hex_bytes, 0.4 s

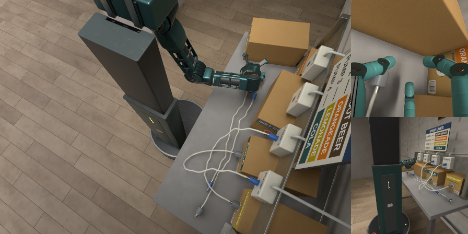R 359 942 601, 67 50 55, 73 -35 -58, 53, tips 0 -36 153, 30 17 152, -30 18 152. Base. Camera 1028, -11 94 33, 99 11 0

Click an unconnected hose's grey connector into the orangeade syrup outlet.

6B17126918A87FA691A35800800800800800800800800800800800800
